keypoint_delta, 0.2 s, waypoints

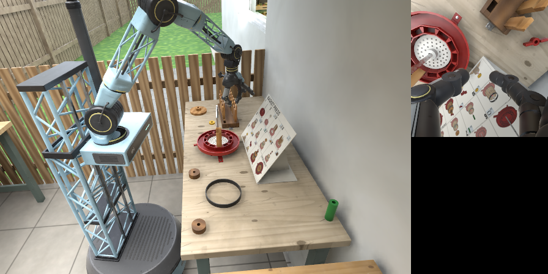R 122 599 1278, 5 100 5, 78 -7 63, 31, tips 0 -28 176, 30 123 159, 0 26 178, -30 124 157. Base. Camera 829, -3 54 84, 100 6 0

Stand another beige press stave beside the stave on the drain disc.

R508517550495500506516498489t500500500i500503497m500500500r500500500 B500500500
